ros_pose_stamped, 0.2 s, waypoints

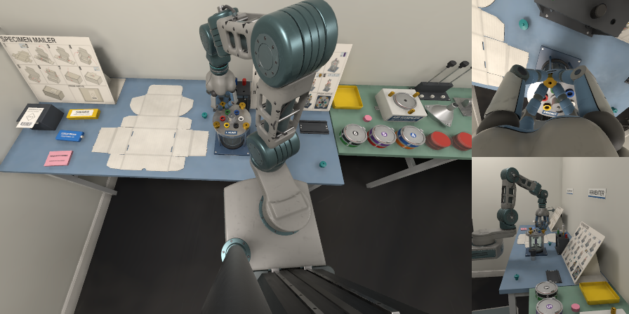R 484 182 197, 0 0 -100, -54 -84 0, 19, tips 0 -20 157, 19 0 157, 0 19 157, -19 0 158. Base. Camera 0 160 757, 40 -2 -92, -6 -100 0
pose: {position: {x: 0.4835, y: 0.1824, z: 0.1973}, orientation: {x: -0.960, y: 0.279, z: 0.002, w: 0.000}}
gripper: {position: 0.0194}
thumb: {thumb_x: 0.0000, thumb_y: -0.0198, thumb_z: 0.1567}
index: {index_x: 0.0189, index_y: 0.0000, index_z: 0.1574}
middle: {middle_x: 0.0000, middle_y: 0.0186, middle_z: 0.1569}
ring: {ring_x: -0.0195, ring_y: 0.0000, ring_z: 0.1575}
base: {forward: 0.0000, left: 0.0000, turn_left: 0.000}

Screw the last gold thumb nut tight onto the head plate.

pose: {position: {x: 0.4827, y: 0.1826, z: 0.1990}, orientation: {x: -0.969, y: 0.246, z: 0.002, w: 0.000}}
gripper: {position: 0.0061}
thumb: {thumb_x: 0.0000, thumb_y: -0.0188, thumb_z: 0.1567}
index: {index_x: 0.0179, index_y: 0.0000, index_z: 0.1574}
middle: {middle_x: 0.0000, middle_y: 0.0196, middle_z: 0.1569}
ring: {ring_x: -0.0204, ring_y: 0.0000, ring_z: 0.1575}
